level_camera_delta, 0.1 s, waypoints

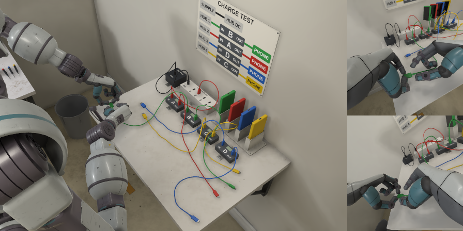R -273 1022 1015, -42 45 79, 90 6 44, 14, tips 21 34 153, 23 82 155, 9 54 93. L -296 1042 1059, 16 94 -30, -87 0 -49, 2, tips 24 -42 133, 27 -73 135, 9 -56 79. Base. Camera 1882, 0 73 69, 100 0 0

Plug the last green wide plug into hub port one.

R491511511502502500500t500500501i500500501m500500500 L500500501500500500498t501492497i501507497m500500500 B500500500
